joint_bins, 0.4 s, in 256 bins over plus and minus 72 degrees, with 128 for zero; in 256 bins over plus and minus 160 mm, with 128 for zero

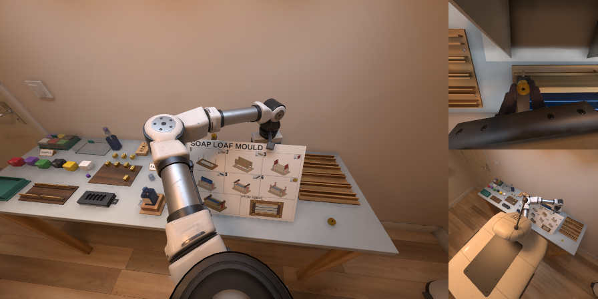R joints -37 102 94 98 78 85 -73, 752 -111 992, 0 0 -100, -23 97 0, 24. Torso joints 690. Base. Camera 252 8 1487, 73 7 -68, 10 -100 0

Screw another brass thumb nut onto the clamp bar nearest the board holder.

128 123 124 127 132 133 208 0 128 128 128 128
